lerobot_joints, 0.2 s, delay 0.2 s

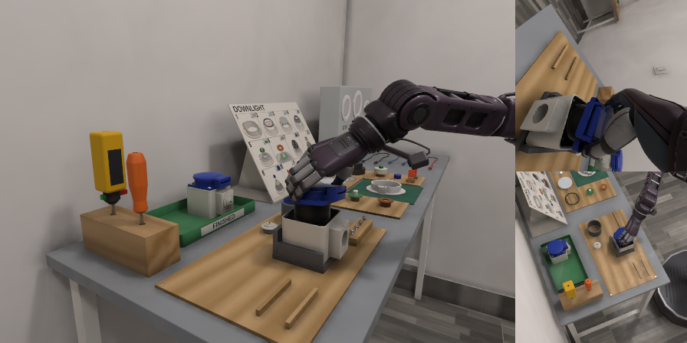R joints 87 42 -82 115 68 -52 -16, 516 -18 118, 55 -3 -83, 9 100 2, 64, tips 12 2 105, 13 79 105, 3 78 105, -10 79 102, -23 73 92. Torso joints 547. Base. Camera 131 372 283, 80 -56 -23, -57 -82 0
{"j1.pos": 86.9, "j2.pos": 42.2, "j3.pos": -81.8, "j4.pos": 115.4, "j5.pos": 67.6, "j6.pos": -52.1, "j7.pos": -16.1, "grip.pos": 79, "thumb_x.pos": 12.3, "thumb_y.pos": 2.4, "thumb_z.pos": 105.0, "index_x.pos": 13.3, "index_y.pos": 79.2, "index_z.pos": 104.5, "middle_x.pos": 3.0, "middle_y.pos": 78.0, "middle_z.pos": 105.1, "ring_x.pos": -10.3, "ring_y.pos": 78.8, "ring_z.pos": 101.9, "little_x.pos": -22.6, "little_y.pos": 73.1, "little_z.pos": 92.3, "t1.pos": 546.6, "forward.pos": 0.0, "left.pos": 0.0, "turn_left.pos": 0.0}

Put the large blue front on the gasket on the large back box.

{"j1.pos": 89.3, "j2.pos": 41.5, "j3.pos": -81.0, "j4.pos": 114.1, "j5.pos": 71.1, "j6.pos": -54.4, "j7.pos": -17.7, "grip.pos": 61, "thumb_x.pos": 13.5, "thumb_y.pos": 30.9, "thumb_z.pos": 102.7, "index_x.pos": 16.7, "index_y.pos": 62.2, "index_z.pos": 105.3, "middle_x.pos": 4.0, "middle_y.pos": 67.8, "middle_z.pos": 104.2, "ring_x.pos": -10.2, "ring_y.pos": 73.6, "ring_z.pos": 102.1, "little_x.pos": -22.9, "little_y.pos": 74.2, "little_z.pos": 91.6, "t1.pos": 546.7, "forward.pos": 0.0, "left.pos": -0.2, "turn_left.pos": 0.0}
